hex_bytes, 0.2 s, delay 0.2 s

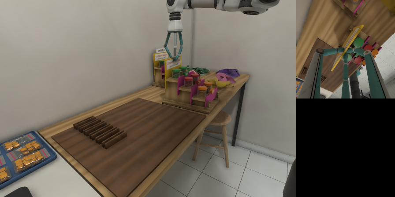R 143 125 923, -1 100 3, 82 3 -57, 1, tips 0 -10 198, 2 3 198, -6 3 197. Base. Camera 370, -2 36 93, 100 6 0

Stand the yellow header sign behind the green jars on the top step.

800800800800800800F32800800800800800800800800800800800800
